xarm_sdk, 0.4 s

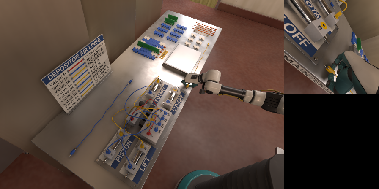R 422 -616 849, -7 -27 -96, 97 -25 0, 1, tips 17 35 106, 19 58 108, 6 43 67, -10 40 59, -21 40 53. Base. Camera 629 145 1688, 8 -58 -81, -97 -23 7
arm.set_servo_cartesian([421.7, -616.4, 848.7, -179.9, 16.3, 75.3])
arm.set_gripper_position(11)
arm.move_thumb(17.4, 34.5, 105.7)
arm.move_index(18.7, 58.0, 107.5)
arm.move_middle(6.5, 43.4, 66.5)
arm.move_ring(-9.7, 40.0, 59.0)
arm.move_little(-21.3, 40.0, 53.3)
base.move(0.0, 0.0, 0.0)

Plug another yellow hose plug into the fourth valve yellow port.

arm.set_servo_cartesian([423.5, -611.5, 848.1, -179.9, 16.2, 75.3])
arm.set_gripper_position(0)
arm.move_thumb(17.4, 37.5, 104.6)
arm.move_index(18.5, 54.0, 105.5)
arm.move_middle(6.5, 44.4, 63.6)
arm.move_ring(-9.7, 42.9, 56.3)
arm.move_little(-21.2, 41.1, 52.0)
base.move(0.2, -0.1, 0.0)
